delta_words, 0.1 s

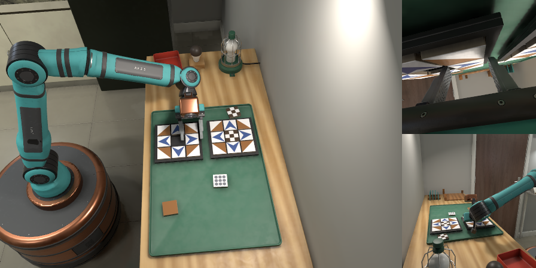R -68 1040 780, 6 57 -82, 100 0 7, 62. Camera 1935, -3 80 61, 100 3 0

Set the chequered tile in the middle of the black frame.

R right 1 up 10 away 1 tipaway 0
